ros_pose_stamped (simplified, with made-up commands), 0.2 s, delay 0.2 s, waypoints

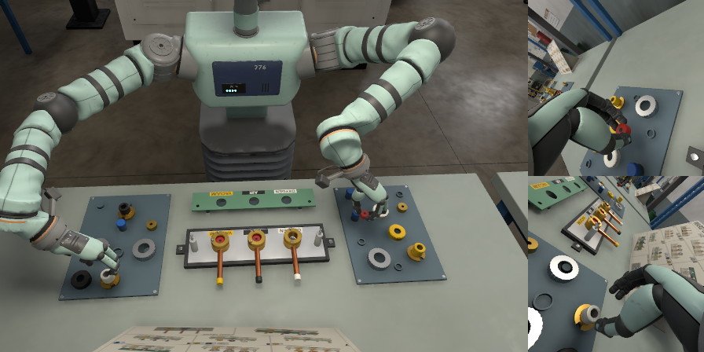R 617 -323 86, 0 0 -100, 31 95 0, 40, tips 13 13 105, 20 66 105, 5 66 105. L 536 243 111, 0 1 -100, -50 -87 -1, 11, tips 13 -27 104, 20 -51 105, 5 -52 105. Base. Camera 988 -31 771, -65 7 -75, 7 100 2
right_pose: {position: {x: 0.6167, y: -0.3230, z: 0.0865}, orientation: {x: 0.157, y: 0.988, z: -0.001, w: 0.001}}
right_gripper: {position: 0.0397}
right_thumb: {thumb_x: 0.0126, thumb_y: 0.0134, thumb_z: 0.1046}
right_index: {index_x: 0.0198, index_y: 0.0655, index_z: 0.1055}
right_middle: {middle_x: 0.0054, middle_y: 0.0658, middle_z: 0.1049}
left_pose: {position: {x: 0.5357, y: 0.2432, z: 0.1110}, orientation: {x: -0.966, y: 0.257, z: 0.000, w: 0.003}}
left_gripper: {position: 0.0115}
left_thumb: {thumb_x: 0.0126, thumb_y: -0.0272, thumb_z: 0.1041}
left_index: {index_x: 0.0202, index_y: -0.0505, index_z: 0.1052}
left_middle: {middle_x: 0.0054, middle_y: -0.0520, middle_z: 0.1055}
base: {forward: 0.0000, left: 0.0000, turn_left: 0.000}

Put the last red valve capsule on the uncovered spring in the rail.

right_pose: {position: {x: 0.6165, y: -0.3229, z: 0.0866}, orientation: {x: 0.158, y: 0.987, z: -0.003, w: 0.000}}
right_gripper: {position: 0.0402}
right_thumb: {thumb_x: 0.0127, thumb_y: 0.0126, thumb_z: 0.1046}
right_index: {index_x: 0.0198, index_y: 0.0659, index_z: 0.1054}
right_middle: {middle_x: 0.0054, middle_y: 0.0659, middle_z: 0.1049}
left_pose: {position: {x: 0.5415, y: 0.1392, z: 0.1110}, orientation: {x: -0.975, y: 0.224, z: 0.000, w: 0.000}}
left_gripper: {position: 0.0000}
left_thumb: {thumb_x: 0.0137, thumb_y: -0.0428, thumb_z: 0.0984}
left_index: {index_x: 0.0184, index_y: -0.0437, index_z: 0.1032}
left_middle: {middle_x: 0.0050, middle_y: -0.0440, middle_z: 0.1023}
base: {forward: 0.0002, left: 0.0006, turn_left: 0.000}
